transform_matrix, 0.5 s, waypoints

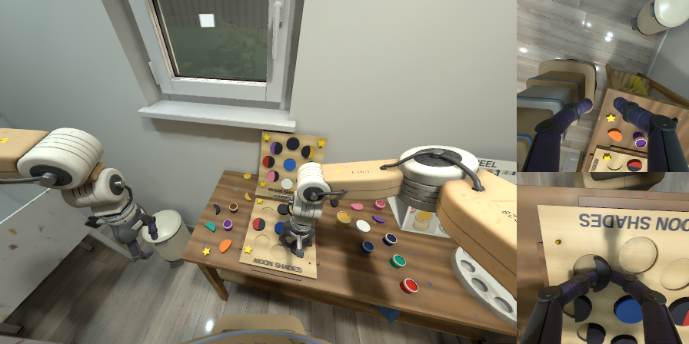R 356 -117 32, 0 0 -100, 19 98 0, 12, tips 0 -14 146, 0 15 146. L 308 301 146, 0 0 -100, 99 13 0, 27, tips 0 22 146, 0 -21 147. Base. Camera 101 2 622, 72 1 -69, 1 -100 0
right matrix: -0.982 0.187 0.000 0.356 0.187 0.982 -0.004 -0.117 -0.001 -0.004 -1.000 0.032; gripper: 0.012; thumb: 0.000 -0.014 0.146; index: 0.000 0.015 0.146
left matrix: -0.127 0.992 -0.002 0.308 0.992 0.127 -0.001 0.301 -0.001 -0.002 -1.000 0.146; gripper: 0.027; thumb: 0.000 0.022 0.146; index: 0.000 -0.021 0.147
base: 0.000 0.000 0.000

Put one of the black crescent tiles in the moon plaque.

right matrix: -0.983 0.186 0.002 0.357 0.186 0.983 -0.003 -0.116 -0.002 -0.003 -1.000 0.030; gripper: 0.022; thumb: 0.000 -0.019 0.146; index: 0.000 0.019 0.146
left matrix: -0.128 0.992 -0.002 0.308 0.992 0.128 0.001 0.301 0.001 -0.002 -1.000 0.147; index: 0.000 -0.022 0.148
